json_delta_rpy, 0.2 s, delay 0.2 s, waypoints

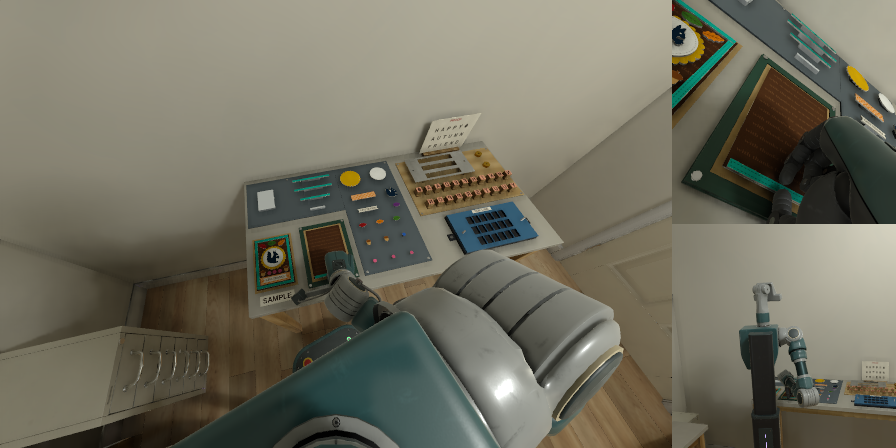R 296 -122 2, 5 -2 -100, 94 -34 5, 0, tips 17 34 106, 19 54 108, 6 43 67, -10 41 60, -21 40 55. Base. Head -28 60. Camera 108 -33 667, 44 -23 -87, -46 -89 0

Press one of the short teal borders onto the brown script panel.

{"arm": {"position": {"x": -3.5, "y": 2.0, "z": 7.2}, "rotation": {"roll": 0.4, "pitch": -0.3, "yaw": 0.0}, "grip": 0.11, "thumb": {"thumb_x": 0.5, "thumb_y": -6.0, "thumb_z": 0.0}, "index": {"index_x": -1.0, "index_y": 9.1, "index_z": -0.5}, "middle": {"middle_x": 0.0, "middle_y": 0.5, "middle_z": 2.5}, "ring": {"ring_x": 0.0, "ring_y": 0.0, "ring_z": 2.0}, "little": {"little_x": 0.0, "little_y": -0.5, "little_z": 2.5}}, "base": {"forward": 0.1, "left": -0.1, "turn_left": 0.0}}
